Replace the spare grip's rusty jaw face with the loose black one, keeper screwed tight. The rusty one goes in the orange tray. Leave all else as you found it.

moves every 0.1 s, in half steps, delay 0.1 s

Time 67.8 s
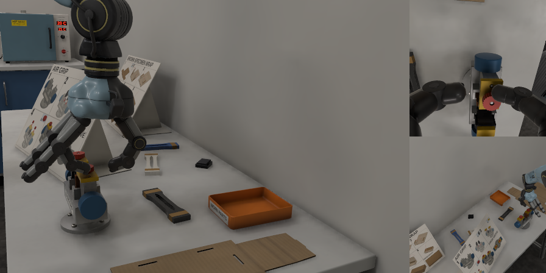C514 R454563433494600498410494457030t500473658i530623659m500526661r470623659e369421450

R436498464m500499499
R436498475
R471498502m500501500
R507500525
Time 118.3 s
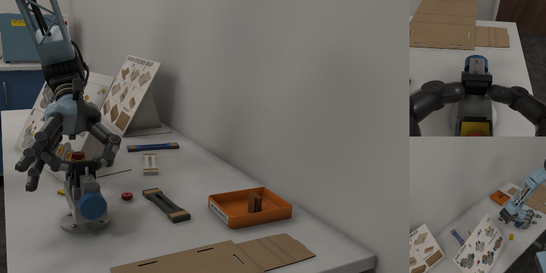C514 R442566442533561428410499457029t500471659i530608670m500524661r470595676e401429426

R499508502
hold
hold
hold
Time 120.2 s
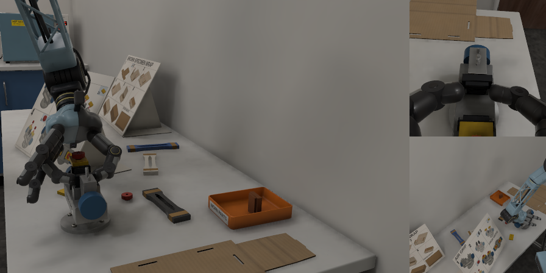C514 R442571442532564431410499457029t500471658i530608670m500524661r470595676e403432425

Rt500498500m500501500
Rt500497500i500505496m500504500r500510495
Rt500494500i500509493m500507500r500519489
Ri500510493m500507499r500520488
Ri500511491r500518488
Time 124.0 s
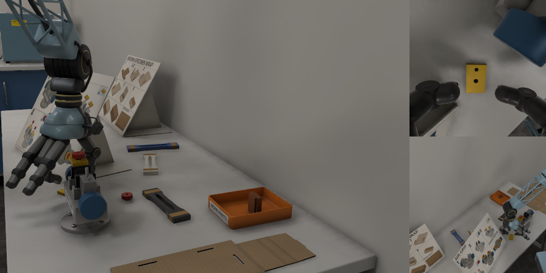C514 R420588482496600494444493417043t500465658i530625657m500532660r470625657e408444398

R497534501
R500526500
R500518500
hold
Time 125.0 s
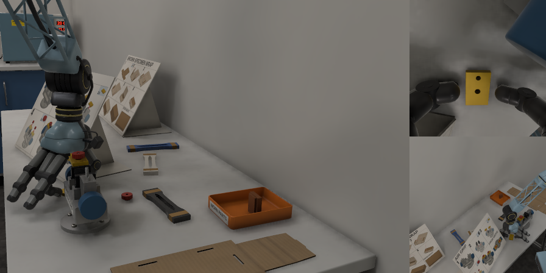C514 R420594482496600495444493417041t500466658i530625657m500531660r470625657e411448400

Rt500505500m500495500
Rt500503500m500495500
Rt500503500m500495500
Rm500495500
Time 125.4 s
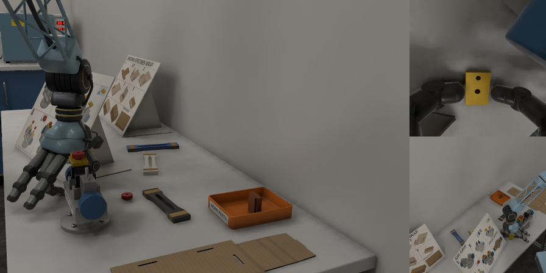C514 R420594482496600495444493417029t500472658i530625657m500525660r470625657e411448400

Rt500503500m500495500
Rt500503500m500500501
Rt500500499m500498499r500499501
Rt500501498i500497502m500495497r500496504
Ri500495504r500494505
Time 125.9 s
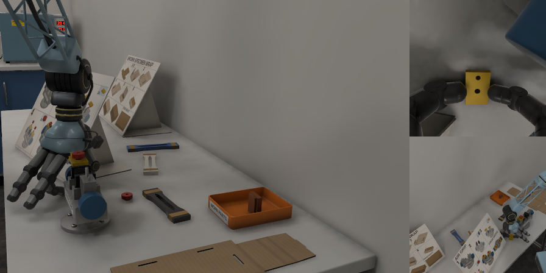C514 R420594482496600494444493417025t500474658i530623658m500522660r470624658e411448400

Rt500503499i500495504m500495498r500493506
Ri500492506m500494498r500492506
Rt500504499i500492506r500492506
Ri500492506m500492497r500492506
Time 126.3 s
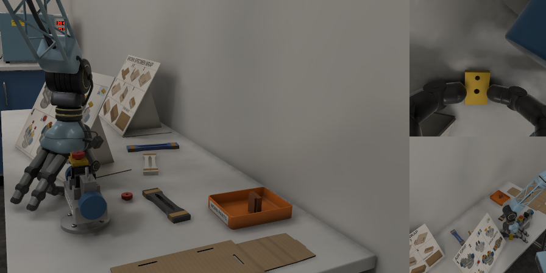C514 R420594482496600495444493417024t500474658i530615665m500521660r470614665e411448400

Rt500505498i500492505r500492505
Ri500492505m500491496r500493505
Rt500506498i500492505m500490496r500493504
R500498500i500492505r500493504
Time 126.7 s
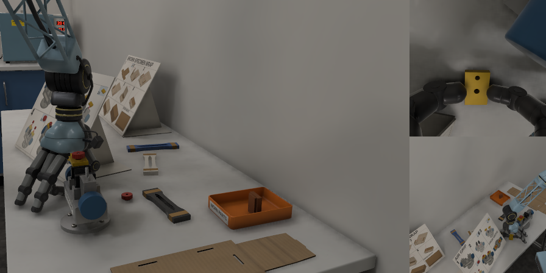C514 R420594482496600495444493417024t500474658i530605671m500521660r470605671e411448400

R500494500i500492504r500496502
R500490500r500495502
R498478499
R498460499500502500500i500497501m500490495r500495502e483478486
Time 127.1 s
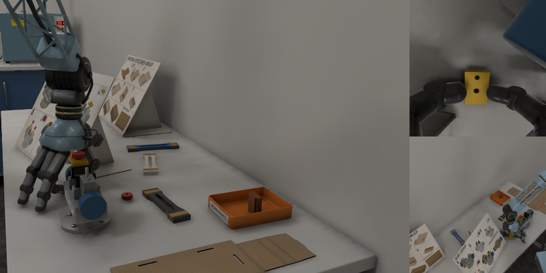C514 R420592482496600495444493417024t500474658i530597675m500521660r470599674e410446400

R500430500500510500500e468460480
R501404498500516500500e453442478
R500386496500518500500e441432474
R505382487500522500500e435432468
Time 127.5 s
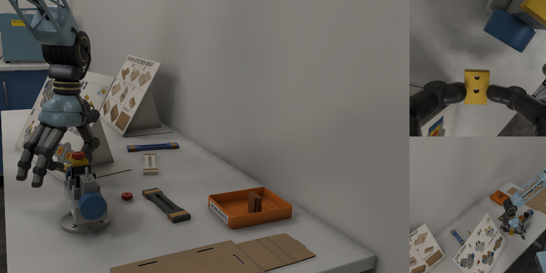C514 R420573482496600495436494423024t500474658i530595676m500521660r470596676e400434395

R520394465499524502500
R533416443499526502500
R547448416501524503500
R554476397501522503500
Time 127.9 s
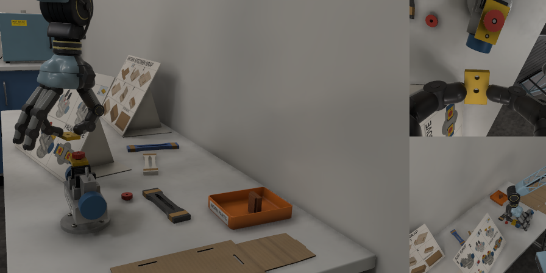C514 R426555470495600496423493436024t500474658i530595676m500521660r470596676e387424385

R561492388500522500500
R560498389498522499500
R556502394498520499500
R552504401500520500500
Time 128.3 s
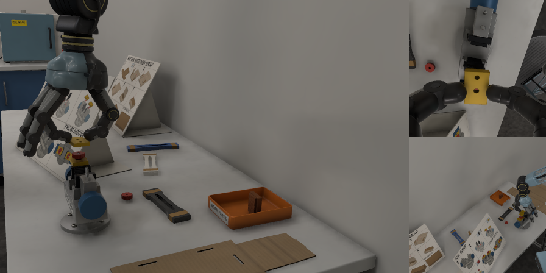C514 R439554447494600497414493449024t500474658i530595676m500521660r470596676e380425372

R542502422500516500500e488514464
R528504447498510499500e495512476
R515514474498506499500
R504520493
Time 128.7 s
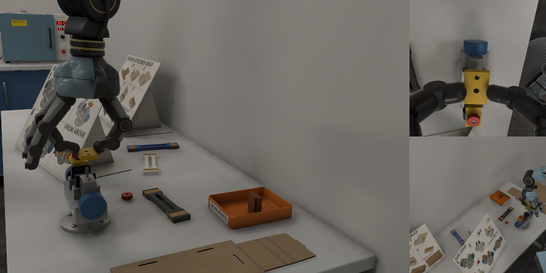C514 R446555434494600498410493457024t500474658i530595676m500521660r470596676e379428366

R502514501
hold
hold
hold
hold
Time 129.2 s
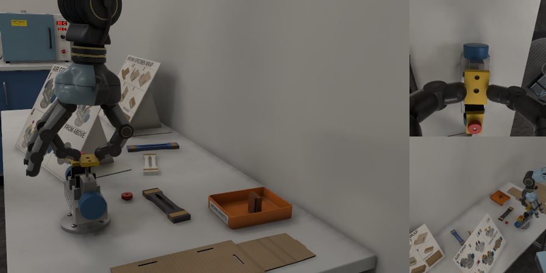C514 R446557435494600497410493457024t500474658i530595676m500521660r470596676e380428366

R495506502502500497500
R492510502504500493500
R495510502504500493500
R499508502
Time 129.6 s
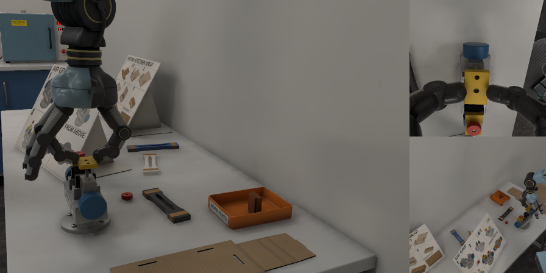C514 R445559435498600499410497457024t500474658i530595676m500521660r470596676e378428365

R500508500
R500508500
R498506499
R499506502
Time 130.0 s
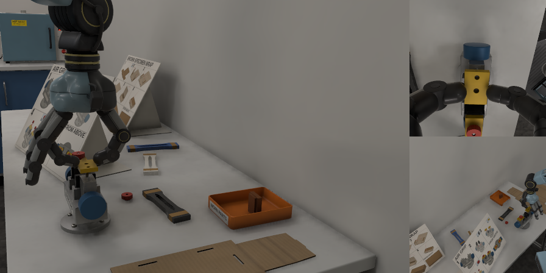C514 R445561435498600499410498457024t500474658i530595676m500521660r470596676e379428365

R500504500
R500502500
hold
hold
R500508500
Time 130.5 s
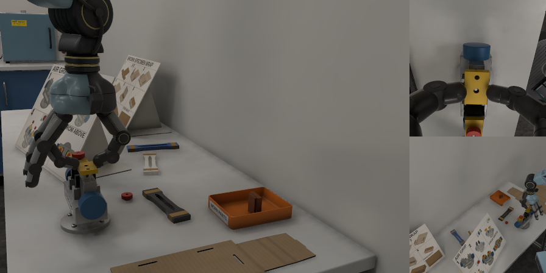C514 R445561435498600499410498457024t500474658i530595676m500521660r470596676e379429365

R500516500
R500520500
R500518500
hold
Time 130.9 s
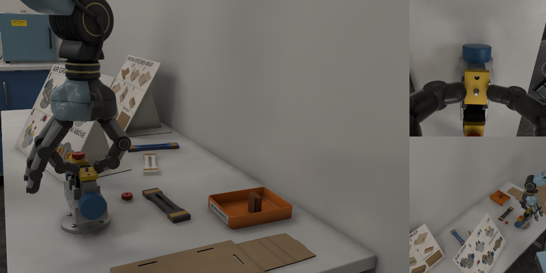C514 R445565435498600500410498457024t500474658i530595676m500521660r470596676e381430366

R500502500
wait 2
Rt500503499m500495498
Rt500500499m500499500
Rt500499500m500501500
hold
Rt500498500m500502500
Rt500498500m500502500
Rt500495500m500505500
Rt500497500i500510495r500510495
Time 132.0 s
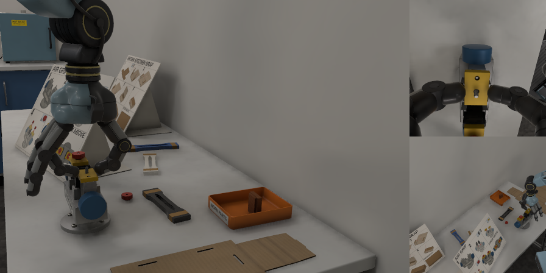C514 R445565435498600500410498457028t500472658i530595676m500523660r470596676e381430366

Rt500499500i500516491r500517491
Ri500517490r500517490
Ri500515490r500516489
Ri500512492r500512490
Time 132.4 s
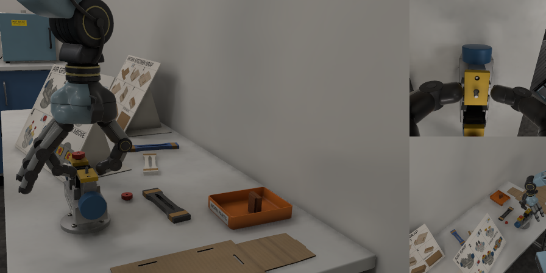C514 R445565435498600500410498457033t500470658i530612667m500527660r470613667e381430366

R500490500i500509493r500509493
R500470500i500506495r500505496
R500458500500510500500
R500456500500530500500r500501499
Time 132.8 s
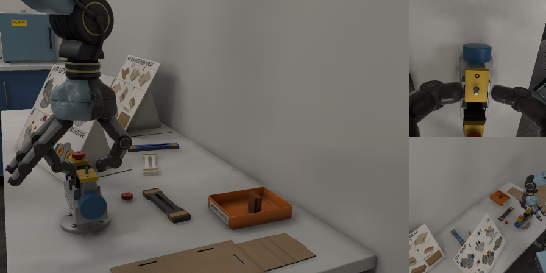C514 R445561435498600500410498457033t500470658i530623658m500527660r470624657e378427366

R501454503499556502500
R501448507499582502500i500501499
R504452518500596500500
R510466531500596500500e488462558
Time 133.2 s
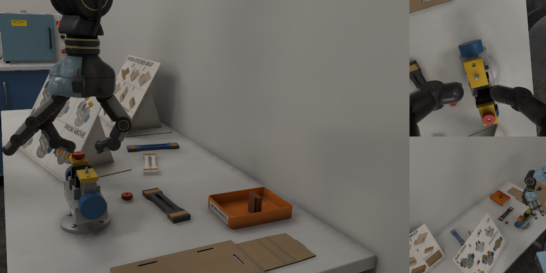C514 R445551436498600500400497505033t500470658i530624657m500527660r470623658e372417375

R513480542499592502500
R514490549501590503500
R515494555502588501500
R515498555500586500500
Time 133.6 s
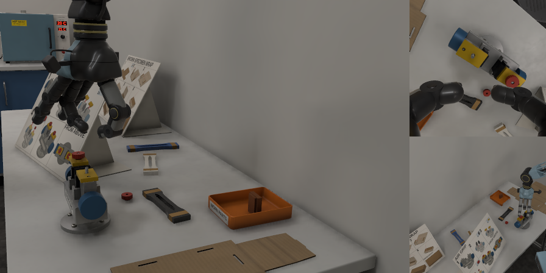C514 R448547446497600502427497568033t500470658i530625657m500527660r470623658e373411389

R515500555500584500500
R516498557500584500500
R515500555500584500500
R515502555501584498500
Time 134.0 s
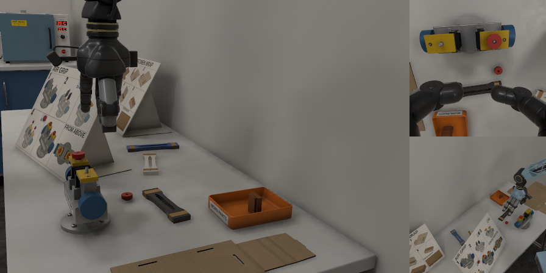C514 R452547458499600503482496598033t500470658i530625657m500527660r470623659e376409404

R513502554501584498500
R513504551501584498500
R511510545500582500500
R511518538501582498500
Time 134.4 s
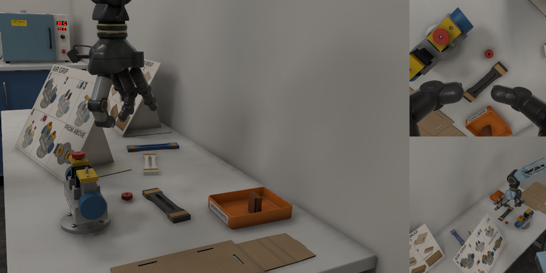C514 R455548469502600504544496589033t500470658i530625657m500527660r470623659e377408417

R508524530501584498500
R503534523501584498500e511506550
R503542515499584497500e514510549
R501550510498584499500e514512552
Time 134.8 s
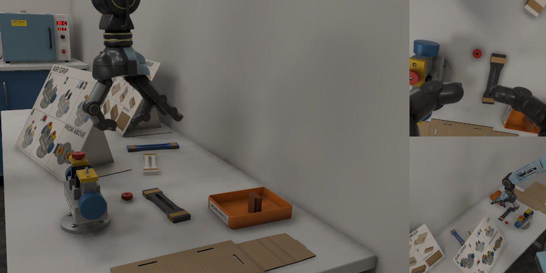C514 R456554475504600502589495546033t500470658i530625657m500527660r470623659e380409429

R500554504500586500500
R499558502499588497500
R500560500499588497500
R499562502499590497500
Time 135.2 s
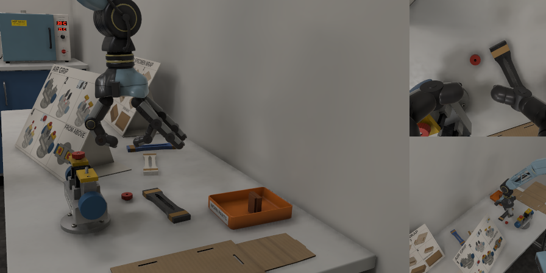C514 R456566476504600499598495482033t500470658i530625657m500527660r470623659e384413441

R500564500499592497500
R499564502498594499500
R499556502498584499500
R500542500498562499500
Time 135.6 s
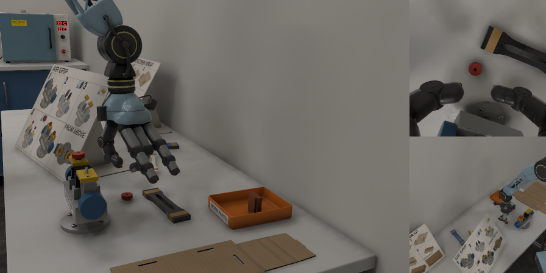C514 R457580476503600496564495423033t500470658i530625657m500527660r470623659e388421455

R498526499499538497500
R500510500499516497500
hold
hold
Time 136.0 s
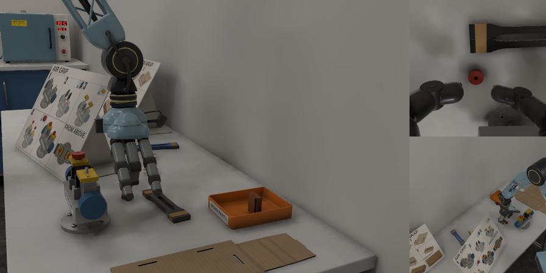C514 R457584476503600495543494410033t500470658i530625657m500527660r470623659e389423459

hold
hold
R498514499
R498526499
R498534499
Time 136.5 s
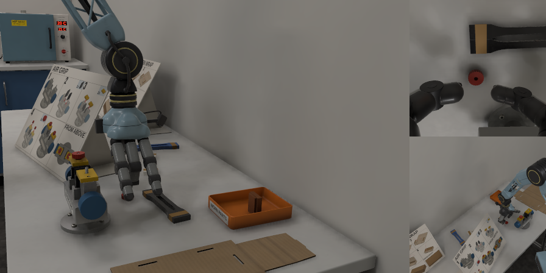C514 R456586476503600495544494410033t500470658i530625657m500527660r470623659e390424460

R498532499
R498526499
R500518500
hold
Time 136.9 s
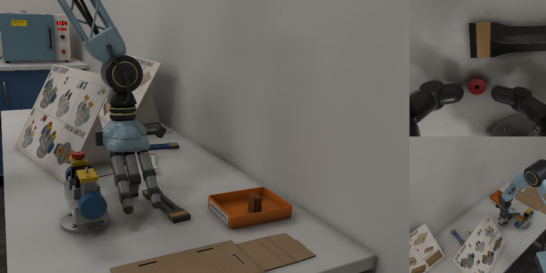C514 R456593476503600495544494410033t500470658i530625657m500527660r470623659e393428461

hold
hold
Rt500502500m500499500
Rt500505500m500495500
hold
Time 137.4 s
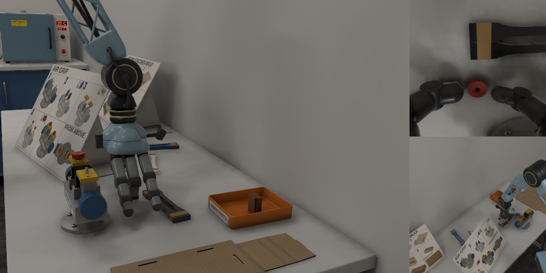C514 R456593476503600495544494410032t500471658i530625657m500527660r470623659e393428461

Rt500504500m500495500
Rt500503500m500495500
Rt500503500m500495500
Rt500503500m500495500
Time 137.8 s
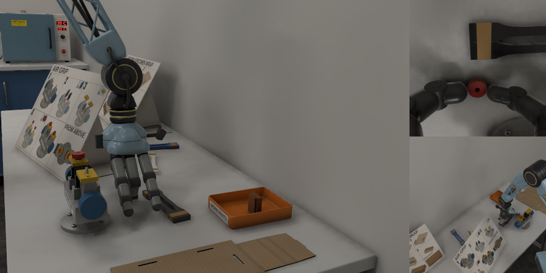C514 R456593476503600495544494410021t500475658i530625657m500520660r470623659e393428461

Rt500504500m500500501
Rt500501499i500499501m500497499r500501499
Rt500501498i500494505m500495497r500498501
Ri500493506r500497503
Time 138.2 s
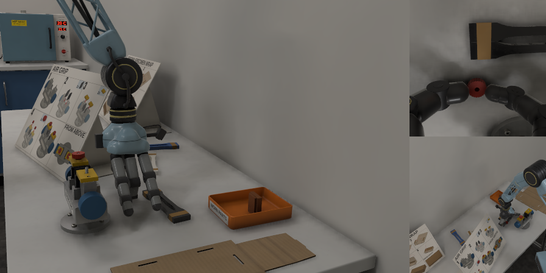C514 R456593476503600495544494410019t500477658i530624657m500519660r470622659e393428461

Rt500503499i500492506m500494498r500497502
Ri500492506m500495499r500499501
Ri500493505r500498501
R500502500r500496503
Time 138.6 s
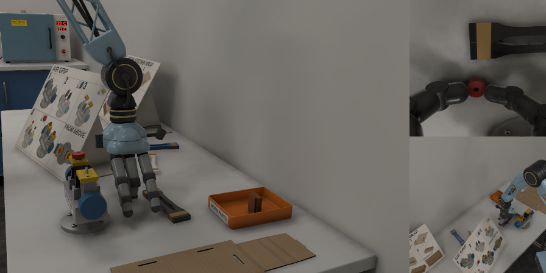C514 R456593476503600495544494410018t500477658i530614665m500518660r470618663e393428461

Rr500497502
R500500500r500496503
R500498500
R500496500
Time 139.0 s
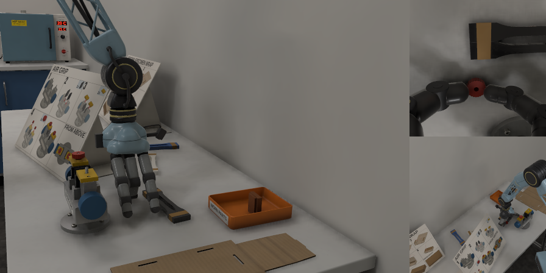C514 R456593476503600495544494410017t500477658i530611667m500518660r470613666e393428461

R500492500
R500476500t500504498i500498502m500494497r500498501
R500458500t500505498i500496503m500493497r500497502
R500430500i500494503m500492496r500496502
